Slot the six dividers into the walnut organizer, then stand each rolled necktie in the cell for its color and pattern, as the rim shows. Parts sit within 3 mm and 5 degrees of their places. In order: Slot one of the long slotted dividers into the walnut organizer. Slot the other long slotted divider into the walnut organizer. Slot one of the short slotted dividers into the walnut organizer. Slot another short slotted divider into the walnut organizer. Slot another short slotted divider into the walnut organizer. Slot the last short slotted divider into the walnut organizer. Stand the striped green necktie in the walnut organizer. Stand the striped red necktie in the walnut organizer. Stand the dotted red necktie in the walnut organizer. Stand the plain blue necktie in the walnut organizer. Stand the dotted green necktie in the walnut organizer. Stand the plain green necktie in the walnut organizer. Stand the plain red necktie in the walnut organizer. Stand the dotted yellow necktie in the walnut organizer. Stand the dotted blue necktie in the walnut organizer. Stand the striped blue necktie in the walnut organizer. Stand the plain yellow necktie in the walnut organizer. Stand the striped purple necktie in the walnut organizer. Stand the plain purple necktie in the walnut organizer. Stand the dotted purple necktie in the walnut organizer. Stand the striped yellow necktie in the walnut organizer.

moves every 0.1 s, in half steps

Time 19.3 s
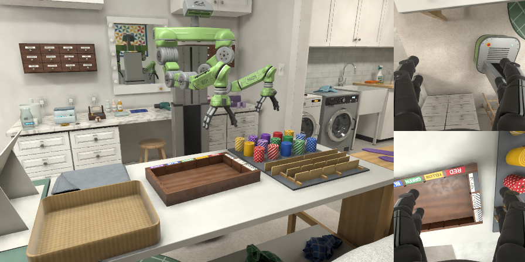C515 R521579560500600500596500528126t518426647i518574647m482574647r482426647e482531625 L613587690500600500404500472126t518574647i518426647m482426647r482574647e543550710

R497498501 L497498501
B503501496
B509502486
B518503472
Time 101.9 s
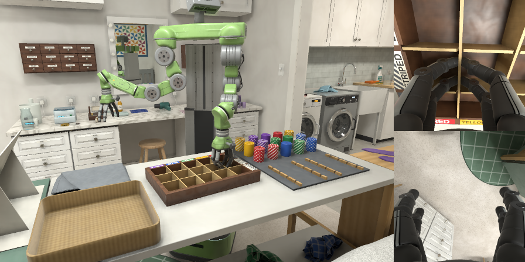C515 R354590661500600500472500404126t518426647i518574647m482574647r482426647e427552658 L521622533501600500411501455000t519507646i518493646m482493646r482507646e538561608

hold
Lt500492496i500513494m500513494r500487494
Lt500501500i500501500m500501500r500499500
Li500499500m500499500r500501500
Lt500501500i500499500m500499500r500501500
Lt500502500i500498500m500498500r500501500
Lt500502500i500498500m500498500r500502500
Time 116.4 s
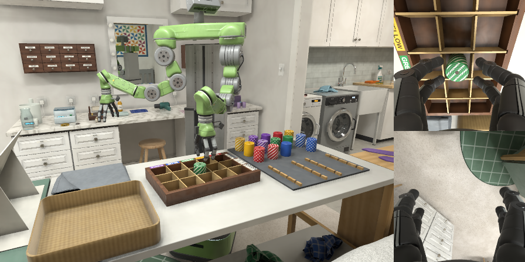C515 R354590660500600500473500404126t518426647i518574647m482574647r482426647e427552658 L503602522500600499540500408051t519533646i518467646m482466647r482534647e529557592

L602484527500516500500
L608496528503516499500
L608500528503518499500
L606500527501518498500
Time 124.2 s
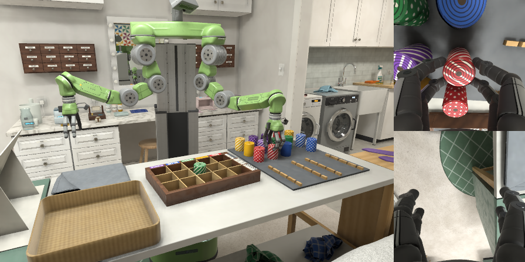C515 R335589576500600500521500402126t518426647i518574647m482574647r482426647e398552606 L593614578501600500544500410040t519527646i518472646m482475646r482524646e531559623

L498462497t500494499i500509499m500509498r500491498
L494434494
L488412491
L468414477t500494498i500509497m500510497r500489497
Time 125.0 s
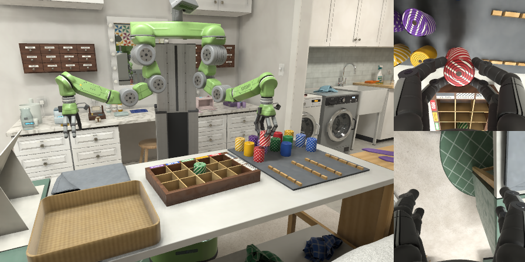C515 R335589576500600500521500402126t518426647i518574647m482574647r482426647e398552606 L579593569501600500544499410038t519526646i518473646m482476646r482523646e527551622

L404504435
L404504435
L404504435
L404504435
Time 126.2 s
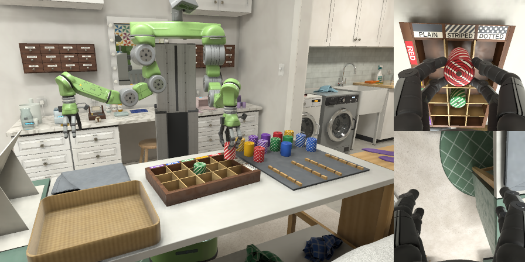C515 R335589576500600500521500402126t518426647i518574647m482574647r482426647e398552606 L530597537501600500544500410038t519526646i518473646m482476646r482523646e519555607

hold
hold
hold
hold
L497506495
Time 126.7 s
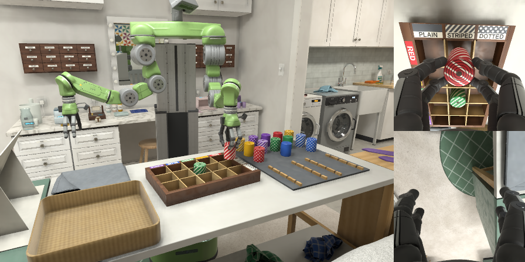C515 R335589576500600500521500402126t518426647i518574647m482574647r482426647e398552606 L530597537500600500544500410038t519527646i518473646m482476646r482523646e519555607

hold
hold
L500502496
hold
L500508496
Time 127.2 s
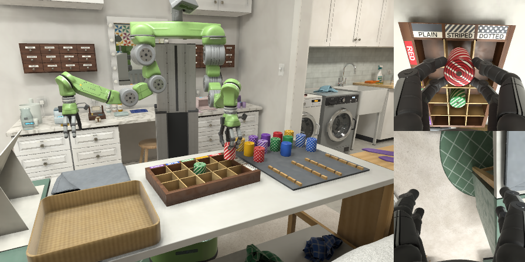C515 R335589576500600500521500402126t518426647i518574647m482574647r482426647e398552606 L530597537500600500544500410038t519527646i518473646m482476646r482523646e519555607

L497530495
L497554495
L497572495
L498576497t500493498i500509498m500509498r500490497
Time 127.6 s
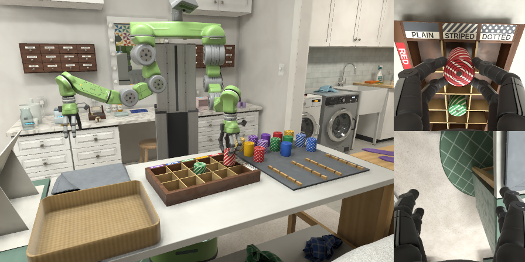C515 R335589576500600500521500402126t518426647i518574647m482574647r482426647e398552606 L530606537500600501544500410038t519527646i518473646m482476646r482524646e519560608

L498562497t500492497i500511497m500511497r500489496
L498538497498500501500t500491497i500512497m500512497r500487496
L498520497
Lt500495499i500508498m500508498r500492498
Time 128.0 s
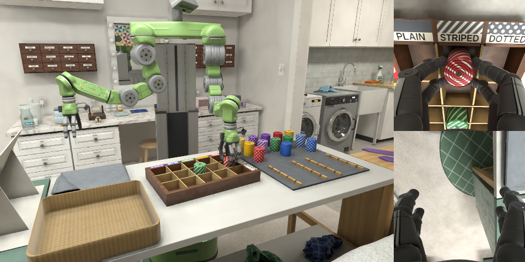C515 R335589576500600500521500402126t518426647i518574647m482574647r482426647e398552606 L530615536500600500544500410037t519526646i518473646m482476646r482523646e519564609

Lt500495499i500509498m500509498
Lt500493498i500510497m500510497r500490497
Lt500496499i500506499m500506499r500494499
Lt500499500i500502500m500502500r500498500
Lt500501500i500499500m500499500r500501500
Lt500501500i500499500m500499500
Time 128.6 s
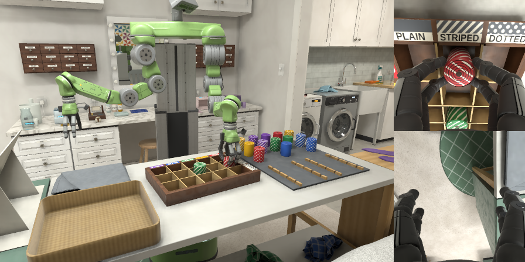C515 R335589576500600500521500402126t518426647i518574647m482574647r482426647e398552606 L530615536500600500544500410041t519528646i518471646m482474647r482525646e519564609

Lt500502500i500498500m500498500r500501500
Lt500502500i500498500m500498500r500502500
Lt500505500i500495500m500493500r500507500
Lt500505500i500495500m500492500r500509500
Lt500503500i500497500m500495500
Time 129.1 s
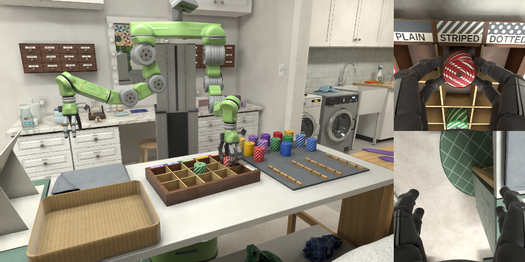C515 R335589576500600500521500402126t518426647i518574647m482574647r482426647e398552606 L530615537500600500544500410051t519533646i518467646m482467647r482532647e519564609

Lr500503500
L498500497
L498480497
L502460499500502500500
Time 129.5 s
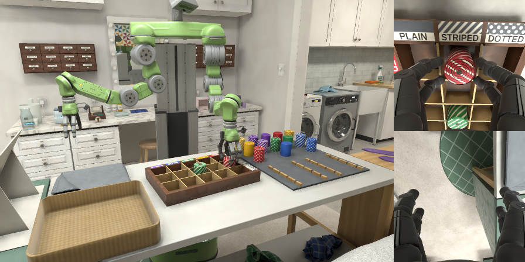C515 R335589576500600500521500402126t518426647i518574647m482574647r482426647e398552606 L530612537500600500544500410052t519534646i518466646m482467647r482534647e519563609

L518456511500514500500
L534464524502526499500
L546480532502532499500
L549494534502534499500
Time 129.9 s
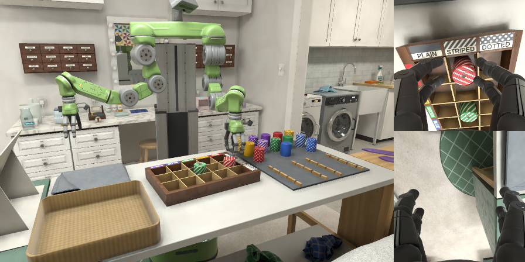C515 R335589576500600500521500402126t518426647i518574647m482574647r482426647e398552606 L537605543500600500527500404052t519534646i518466646m482467647r482534647e520560612

L549502534502536499500
L549504534502536499500
L547504535502534499500
Re519500512 L547504535500534500500e502486540
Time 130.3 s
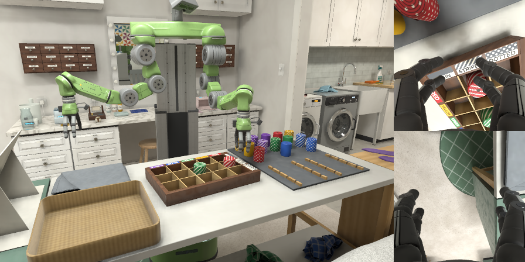C515 R335589576500600500521500402126t518426647i518574647m482574647r482426647e398552606 L548605551500600500501500400052t519534646i518466646m482467647r482534647e522559618

L549502534500536500500
L549504534502536499500
L549504534502536499500
L547502535502534499500
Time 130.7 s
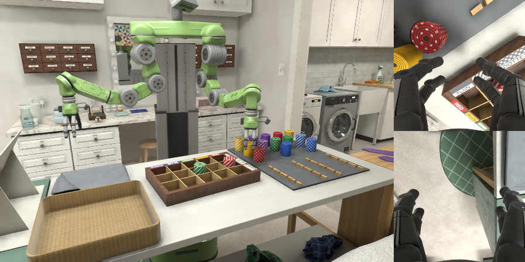C515 R335589576500600500521500402126t518426647i518574647m482574647r482426647e397553606 L559605559499600500475500403052t519534646i518466646m482467647r482534647e522556623

L547502535502534499500
L549504534501534497500
L546504532500534500500
L542504529500530500500
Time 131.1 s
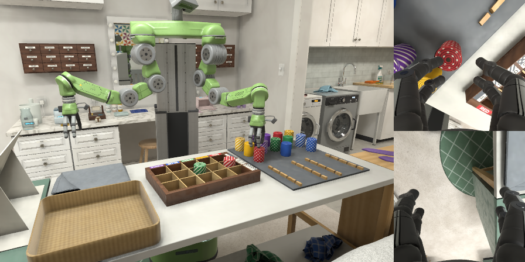C515 R335589576500600500521500402126t518426647i518574647m482574647r482426647e397553606 L569605567499600500452499412052t519534646i518466646m482467647r482534647e523554625

L530506520502522499500
L519508512502514499500
hold
hold
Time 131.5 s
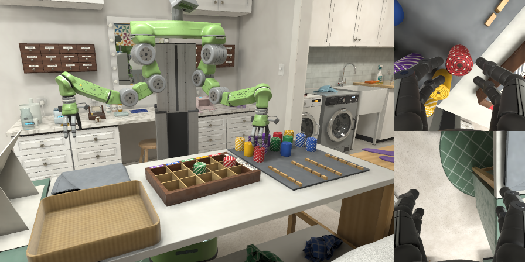C515 R335589576500600500521500402126t518426647i518574647m482574647r482426647e397553606 L573606570499600500445500417052t519534646i518466646m482467647r482534647e524553626

hold
hold
hold
L501500497
hold
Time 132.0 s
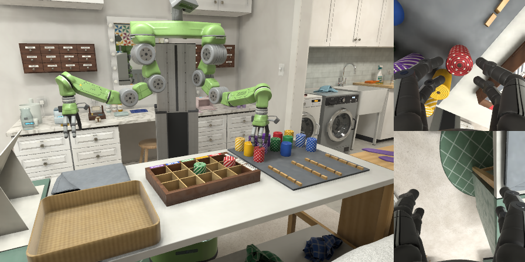C515 R335589576500600500521500402126t518426647i518574647m482574647r482426647e397553606 L573605570500600500445500417052t519534646i518466646m482467647r482534647e524553626

hold
hold
L498524497
L498542497
L496544498
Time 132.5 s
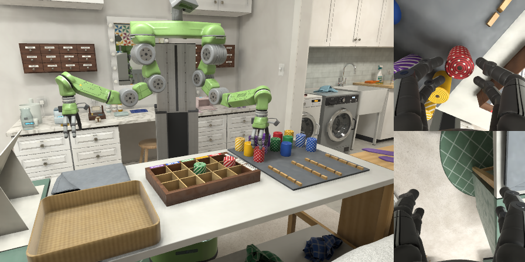C515 R335589576500600500521500402126t518426647i518574647m482574647r482426647e397553606 L573610570500600500445500417052t519534646i518466646m482467647r482534647e524555626

L498532497
L498520497
hold
hold
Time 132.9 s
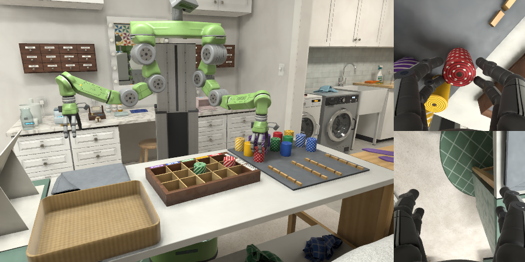C515 R335589576500600500521500402126t518426647i518574647m482574647r482426647e397553606 L573614570500600500445500417052t519534646i518466646m482467647r482534647e523557627

hold
Lt500496500i500504500m500505500r500495500
hold
Lt500496500i500504500m500505500r500495500
Lt500496500i500504500m500505500r500495500
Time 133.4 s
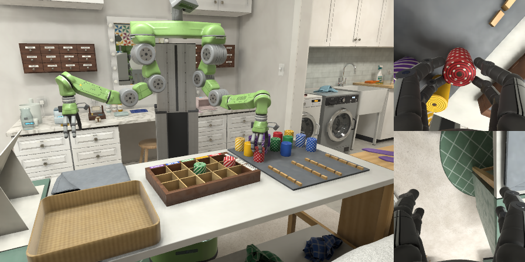C515 R335589576500600500521500402126t518426647i518574647m482574647r482426647e397553606 L573614570500600500445500417045t519530646i518469646m482471647r482530647e523557627

Lt500496500i500504500m500505500r500495500
Lt500496501i500504501m500501500r500499500
Lt500501500i500500501
Lt500497499i500505499m500507498r500493498
Lt500494498i500510497m500513497r500488497
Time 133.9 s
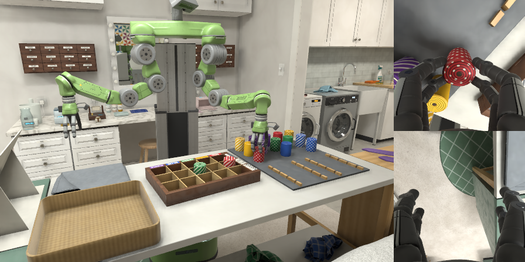C515 R335589576500600500521500402126t518426647i518574647m482574647r482426647e397553606 L573614570500600500445500417040t519528646i518472647m482472647r482528647e523557627

Lt500493498m500512497
L498488497
L498464497
L497436495499502498500
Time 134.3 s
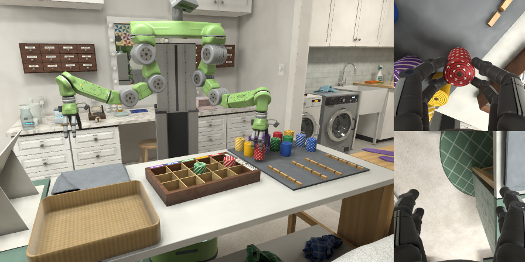C515 R335589576500600500521500402126t518426647i518574647m482574647r482426647e397553606 L573608570500600500445500417036t519526646i518474646m482474646r482526646e523556627

L494414490500504500500t500494499i500509498m500511497r500489497
L480414468502508499500t500493499i500510498m500512497r500488497e510474485
L458438439503516501500t500492498i500512497m500514496r500486496e512488473
L446468416501524502500
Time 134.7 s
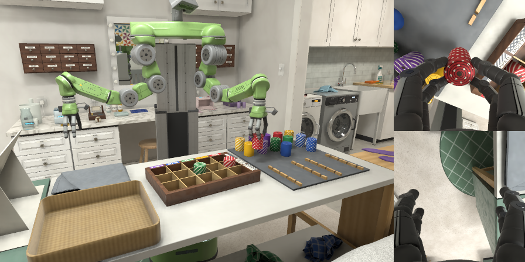C515 R335589576500600500521500402126t518426647i518574647m482574647r482426647e397553606 L567593561501600500438500422035t519525646i518475646m482476646r482525646e525551622

L440488406501528502500m500512497
L437500405500528500500r500488497
L437504405500528500500r500489497
L437504405498528501500
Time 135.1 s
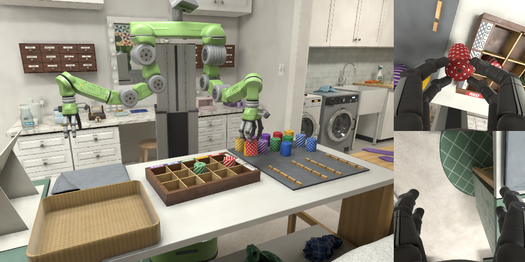C515 R335589576500600500521500402126t518426647i518574647m482574647r482426647e397553606 L554592542501600501423501436034t519525646i518476646m482479646r482522645e526549610

L437504405498528501500i500510497m500506498r500493498
L438508406498526501500
L441514412498524501500
L452520428498520501500
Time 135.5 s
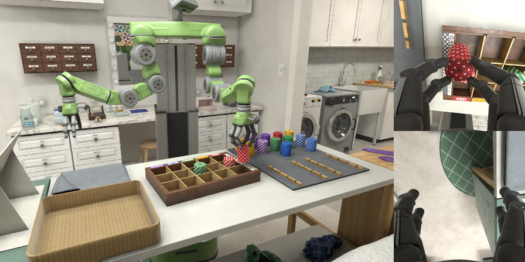C515 R335589576500600500521500402126t518426647i518574647m482574647r482426647e397553606 L543593526500600501413501450034t519525646i518475646m482479646r482522646e524546595

L472526454498514501500
L486524476
hold
L500506496t499494498i500509497m500505498r500495498
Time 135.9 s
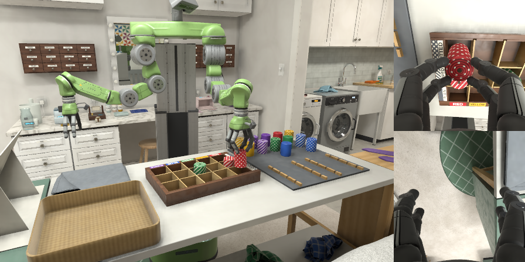C515 R335589576500600500521500402126t518426647i518574647m482574647r482426647e398553606 L539596520500600500410500456034t519525646i518475646m482479646r482522646e524547591

Lt499495499i500507498m500503499r500497499
hold
hold
hold
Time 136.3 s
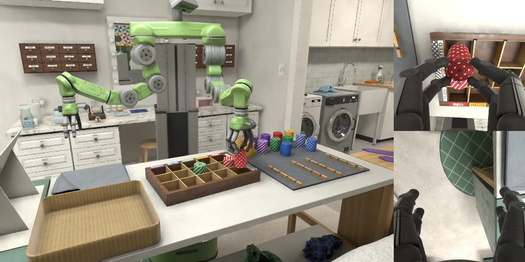C515 R335589576500600500521500402126t518426647i518574647m482574647r482426647e397553606 L539596520500600500410500456034t519526646i518475646m482478646r482522646e524547591

L499506494
hold
hold
hold
L501512493504500502500
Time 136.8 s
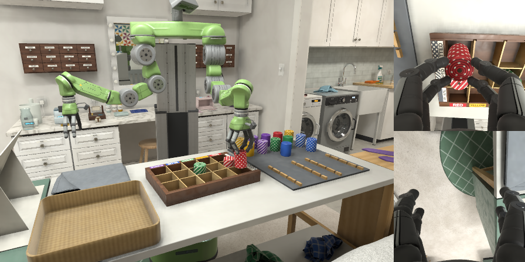C515 R335589576500600500521500402126t518426647i518574647m482574647r482426647e398553606 L539597520500600500410500456035t519526646i518475646m482478646r482522646e524547591

L502520492508500507500
L502536492512500509500
L503550494512500509500
L502556495
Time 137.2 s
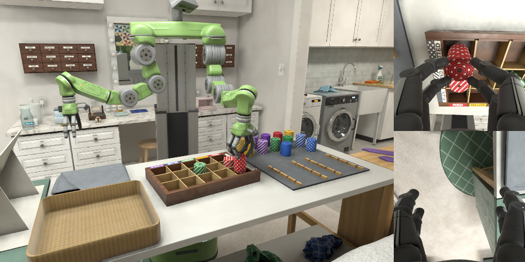C515 R335589576500600500521500402126t518426647i518574647m482574647r482426647e398553606 L539602519495600507410499456035t519526646i518475646m482478646r482522646e526546586

L500552496502500503500t500493498i500508497m500504499r500495499
L498540497t500492498i500510497m500506499r500494499
L498528497t500491497i500511496m500507498r500492498
Lt500493498i500509498m500505499r500495499
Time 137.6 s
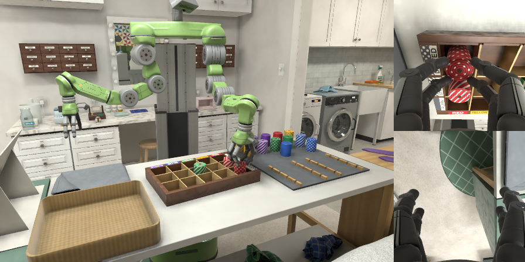C515 R335589576500600500521500402126t518426647i518574647m482574647r482426647e398553606 L539611519493599509410497456034t519525646i518475645m482478646r482522646e526549586

Lt499495498i500507498m500503499r500497499
L500504496
hold
hold
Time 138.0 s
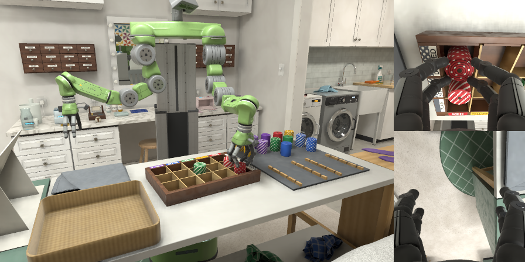C515 R335589576500600500521500402126t518426647i518574647m482574647r482426647e397553606 L539611519493599509410497456034t518526646i518475646m482478646r482522646e526550586

hold
Lt500497499i500504499m500501499r500499499
Lt500499500i500500501m500501500r500499500
Lt500501500i500499500m500499500r500501500
Lt500502500i500498500m500498500r500502500
Lt500502500i500498499m500497500r500503500
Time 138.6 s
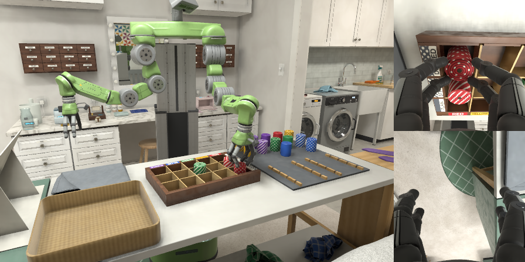C515 R335589576500600500521500402126t518426647i518574647m482574647r482426647e397553606 L539611519493599508410497456038t518527646i518474646m482477646r482523646e526550586

Lt500503500i500497500m500497500r500504500
Lt500506500i500494500m500491500r500509500
Li500495501m500492501
Lt500503501r500506501
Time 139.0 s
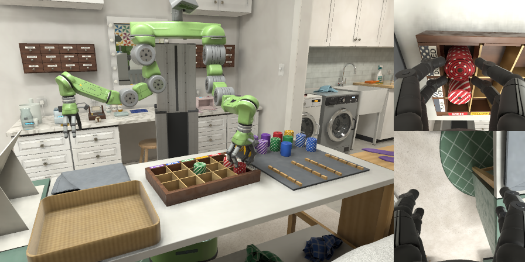C515 R335589576500600500521500402126t518426647i518574647m482574647r482426647e397553606 L539611519493599508410497456048t518533646i518469646m482470646r482531646e526550586

Li500498501
L502494499500498500500
L507474505499494498500i500499500m500499500
L524466518499486498500
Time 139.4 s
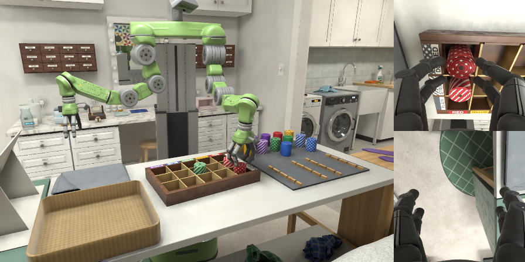C515 R335589576500600500521500402126t518426647i518574647m482574647r482426647e397553606 L540609520493599508411497454051t518533647i518467647m482467647r482533647e526549587

L543474535499474498500
L555490549499466498500
L560500553501464497500
L562504552501464497500
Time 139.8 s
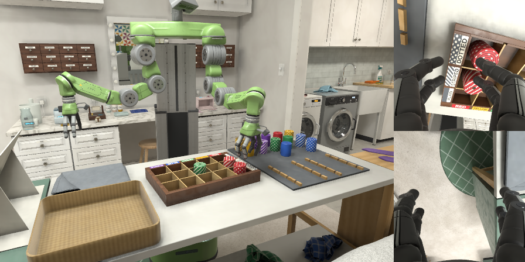C515 R335589576500600500521500402126t518426647i518574647m482574647r482426647e398553606 L551605530493600505423498436051t518533647i518467647m482467647r482533647e529551596

L561504551501462497500
L559504552501462497500
L560504553501464497500
L560502553501464497500
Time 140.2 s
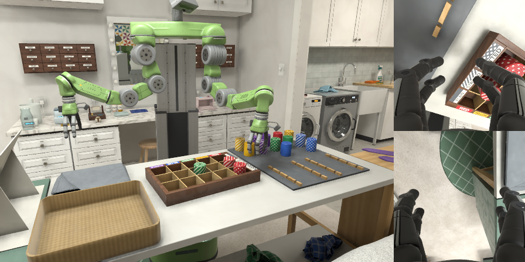C515 R335589576500600500521500402126t518426647i518574647m482574647r482426647e397553606 L564605542493600502444498417051t518533647i518467647m482467647r482533647e532554605

L560504553501464497500
L560504553501462497500
L560504553501462497500
L560502553501464497500
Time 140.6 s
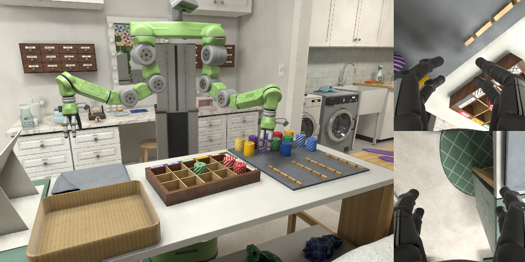C515 R335589576500600500521500402126t518426647i518574647m482574647r482426647e397553606 L577605554494600500469498405051t518533647i518467647m482467647r482533647e534556612

L560502553502464496500
L559502552502464496500
L559504552502464496500
L560504553502462496500
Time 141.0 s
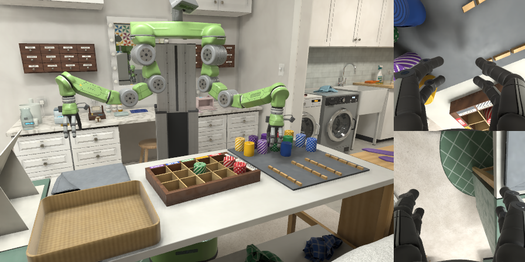C515 R335589576500600500521500402126t518426647i518574647m482574647r482426647e397553606 L589605564496600499492499400051t518533647i518467647m482467647r482533647e536557616

L560502553502462495500
L560502553502464495500
L560502553502464496500
L559502552502464499500
